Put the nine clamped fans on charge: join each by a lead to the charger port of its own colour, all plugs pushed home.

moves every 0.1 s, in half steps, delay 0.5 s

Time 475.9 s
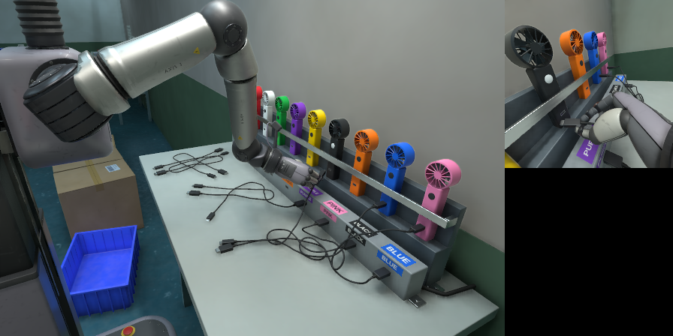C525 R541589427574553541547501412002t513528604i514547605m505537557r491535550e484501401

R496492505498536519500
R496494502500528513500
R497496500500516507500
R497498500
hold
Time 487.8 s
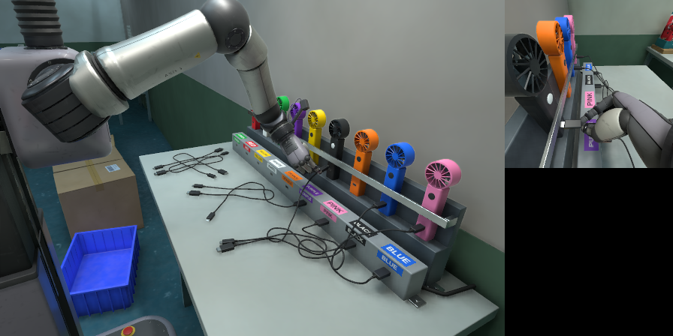C525 R541585429568571518504521402000t506536602i514545605m505538554r492535547e486501396

R507494510t508508498i503486495
R509496512t507503500i501493497m500500502r500499503
R509496514t506496502i499501499m500498506r500499504
Rt504493502i496503499m500500506r500497506
R509500514500500497500t506492502i498503499m500500505r500498506
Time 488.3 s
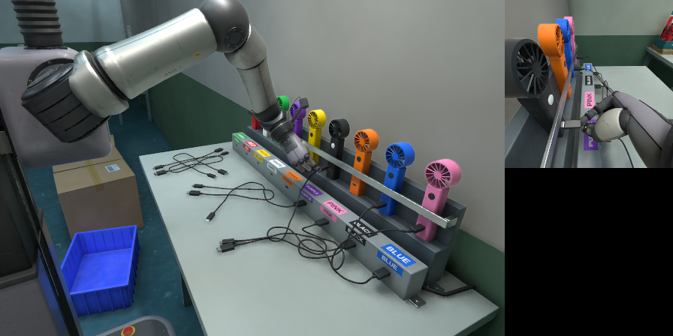C525 R541584429568571518504520402000t506536602i514545606m505538554r492536547e486500396

R510500510496500495500t508490503m500500502r500499504
R508502509490502490500t509489503m500500502
R504504508484502485500t504495501m500500502
R501504508480504480500t499500500i500495499
R501504508478506476500t498503500i501493499
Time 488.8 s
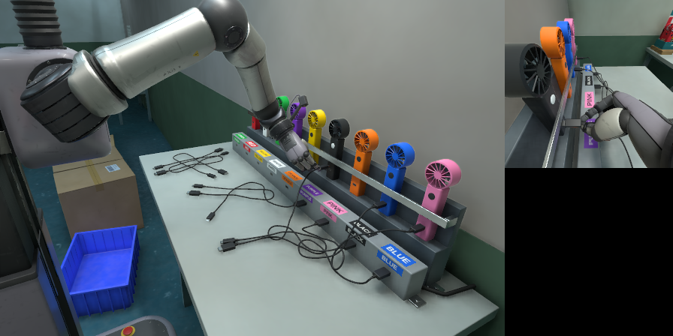C525 R540583430568571518504520402000t507537602i513549606m505537559r492534552e486500397

R501502508481506478500i501492498
R502502507488504486500t499502500i501491498
Ri501490498
hold
Ri501490498
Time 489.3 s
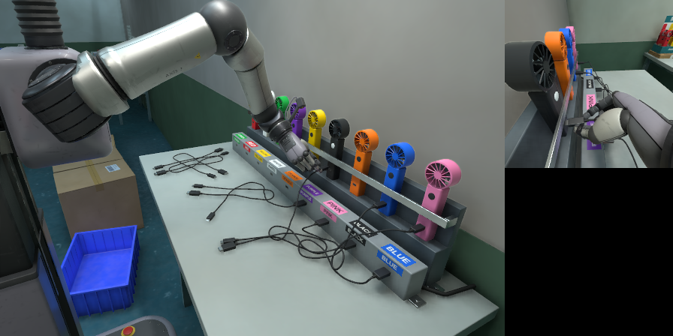C525 R541583431574566510504511401006t514527605i512555606m505537562r492533555e484504404

hold
hold
Ri502491497
hold
hold
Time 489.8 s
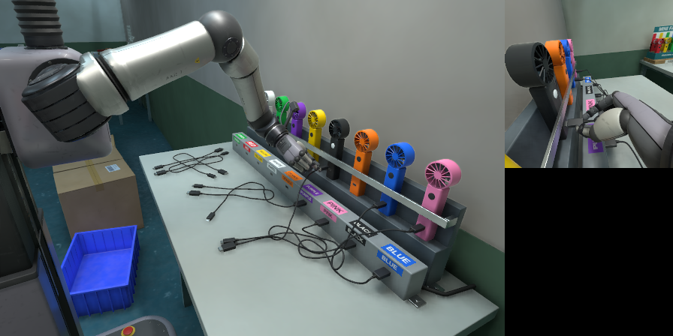C525 R541584431579561504502504400002t513529605i513552606m505537562r492533555e483506407

R508500506497498498500i501492497
R507502508492498494500t500501499
R507504508483498490500
R507504508477500487500
R504506508472500487500t500502499
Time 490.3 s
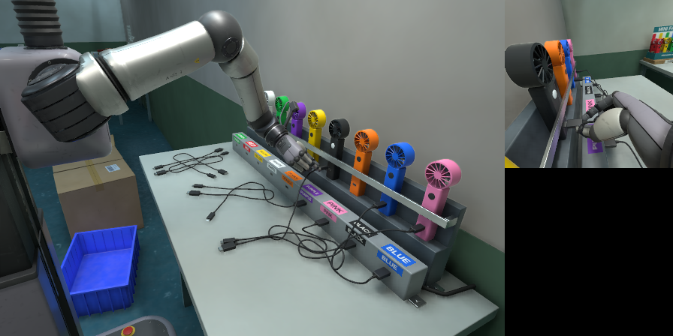C525 R541584431579561503501504400002t513529605i513549605m505537562r492533555e483506407

R504506508471500485500i501495498
R505506506475498486500t500508498i501493498m500500499r500500499
R505504506480498490500i501494498m500500497r500501498
Rr500500498
R505502504m500500497r500500498
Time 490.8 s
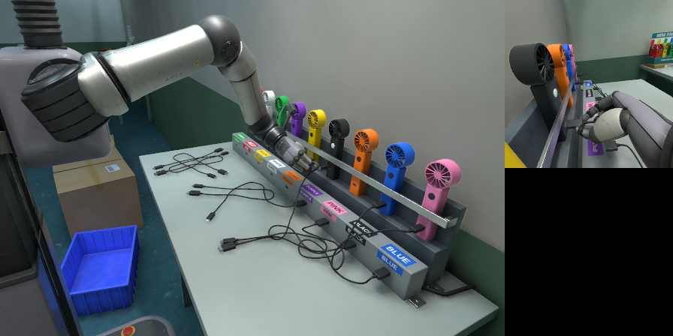C525 R541584431582557498501494400002t513528604i513549605m505537562r492533555e481510412

Rr500500498
Rm500500498
Rt500495502i499504502m500500502r500500503
Rm500500502
hold
